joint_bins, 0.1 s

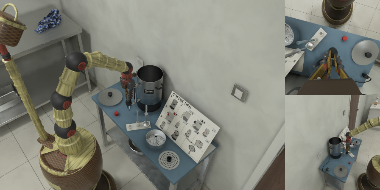R joints 10 7 19 105 -1 48 170, 529 -93 196, 0 -1 -100, -1 100 -1, 9. Torso joints 104. Base. Camera -473 -905 1557, 57 39 -72, 57 -82 0

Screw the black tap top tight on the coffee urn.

128 128 128 128 128 128 128 56 128 128 128 128
